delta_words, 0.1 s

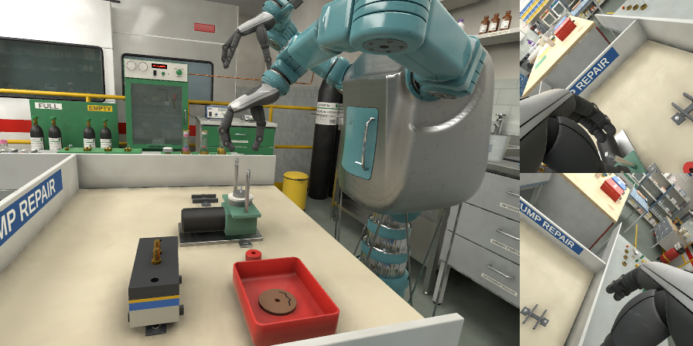R -37 -84 869, 0 100 0, -99 0 -12, 96, tips 15 -12 123, 21 106 124, 4 106 125. L -31 105 687, 0 100 0, 96 0 28, 41, tips 15 -19 125, 24 -74 126, 6 -75 125. Base. Camera 284, 2 24 97, 100 -6 0

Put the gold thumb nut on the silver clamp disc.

R right 1 L left 2 down 11 away 24 tipaway 0 close 2t500501500i500502500m500501500 B500500500
